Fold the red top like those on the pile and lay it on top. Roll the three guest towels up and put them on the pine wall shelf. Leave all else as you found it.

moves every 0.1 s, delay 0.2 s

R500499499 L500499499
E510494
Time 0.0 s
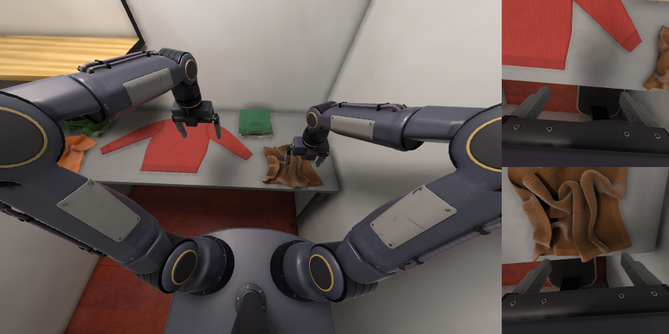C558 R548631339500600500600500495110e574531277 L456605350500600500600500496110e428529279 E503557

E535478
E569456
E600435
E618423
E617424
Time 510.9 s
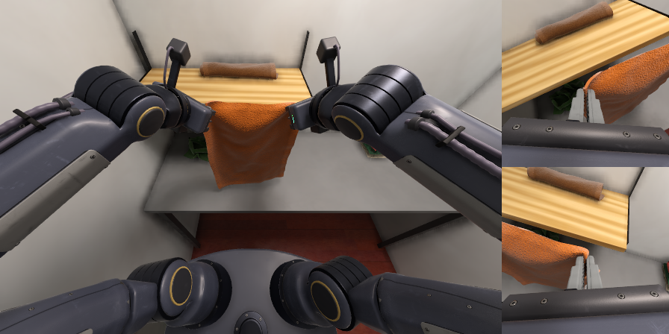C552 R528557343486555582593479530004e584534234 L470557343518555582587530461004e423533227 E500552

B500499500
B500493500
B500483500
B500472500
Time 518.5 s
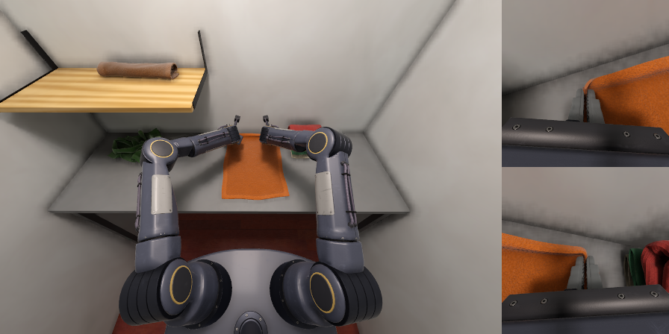C552 R531658429523567570591460508004e552578330 L471658430488569572590538479004e430590331 E500552

R503497503 L498497508500499501500
R504497502 L496498506
R505498501500501500517 L495498504500499501517
R507499501 L494499503
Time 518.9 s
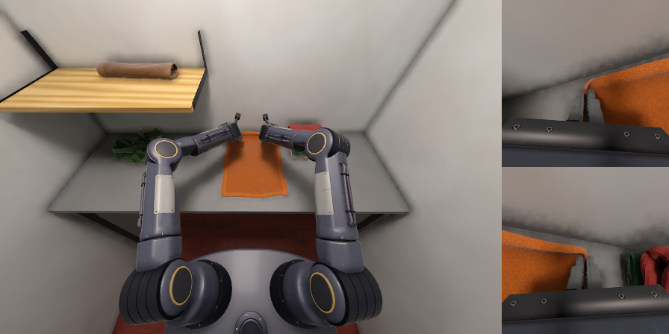C552 R531657431524567570591460508004e552579330 L471657433487569571590538479004e432592332 E500552

R508499501500501499528 L493499503500499501528
R509498501 L492499502
R504497500 L497498500
R501492498 L498492498
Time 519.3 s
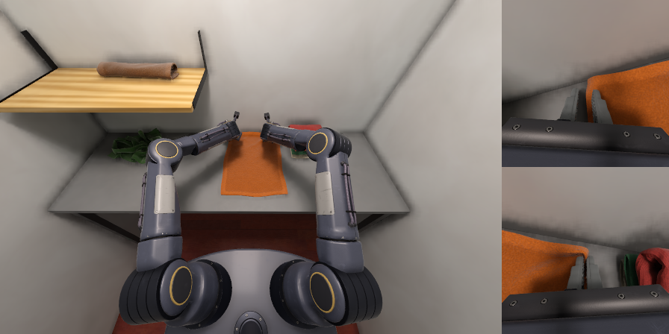C552 R533657431524568570591460508018e553579330 L469657434486569571590539480033e432592332 E500552

R499486496 L499486497
R497482494 L500481495e495494497
R497481492 L501481491500501500500
R497486485499498500500e508487493 L501486484
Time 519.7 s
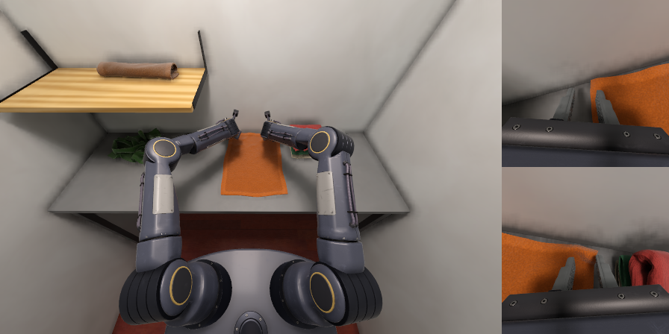C552 R533651430524567570591459507032e553576329 L468651433486569571590539480032e431589331 E500552

R497490477499495499500e511482490 L502490475500503501500
R497494465498492498500e515476486 L504494462499505502500
R495494458498489498500 L505495454498506503500
R496495459497489498500 L505496456498506503500
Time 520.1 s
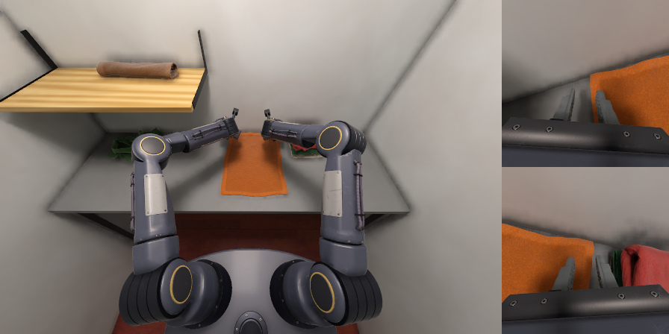C552 R532648422521568570590458514032e557568324 L469648424488569571588540476032e425582327 E500552

R498498466497491498500 L504497464498505503500
R499499470498492498500 L503499468498505502500
R499499469498492498500 L503498466498506502500
R498498461497489497500 L503498458498507503500e487485486
